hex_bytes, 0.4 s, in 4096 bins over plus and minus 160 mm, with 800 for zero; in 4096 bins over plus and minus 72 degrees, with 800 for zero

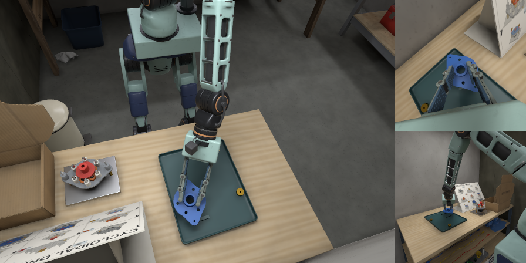R 37 730 258, -15 74 -66, -97 1 24, 37. Base. Camera 806, 6 83 55, 100 -8 0

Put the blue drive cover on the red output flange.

8D0ADE75C6CA802945FFF800800800
